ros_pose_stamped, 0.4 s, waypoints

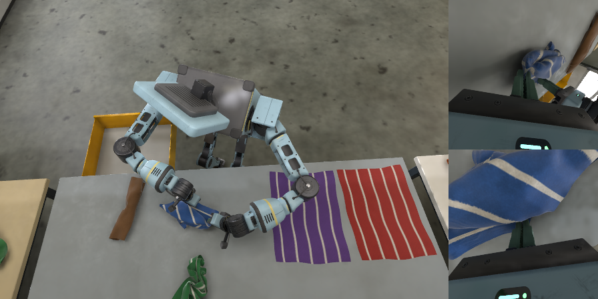R 490 12 816, 0 0 -100, -16 -99 0, 2. L 548 141 840, 0 -64 -77, 0 -77 64, 3. Base. Camera 707 327 2000, -41 -20 -89, -34 94 -5
right_pose: {position: {x: 0.4902, y: 0.0121, z: 0.8157}, orientation: {x: 0.997, y: -0.081, z: 0.000, w: 0.001}}
right_gripper: {position: 0.0024}
left_pose: {position: {x: 0.5480, y: 0.1414, z: 0.8402}, orientation: {x: 0.940, y: 0.000, z: -0.001, w: 0.340}}
left_gripper: {position: 0.0028}
base: {forward: 0.0000, left: 0.0000, turn_left: 0.000}

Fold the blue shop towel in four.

right_pose: {position: {x: 0.4919, y: 0.0074, z: 0.8307}, orientation: {x: 0.997, y: -0.081, z: 0.000, w: 0.002}}
right_gripper: {position: 0.0002}
left_pose: {position: {x: 0.5485, y: 0.1408, z: 0.8402}, orientation: {x: 0.940, y: -0.001, z: -0.001, w: 0.340}}
left_gripper: {position: 0.0050}
base: {forward: -0.0006, left: -0.0002, turn_left: 0.001}
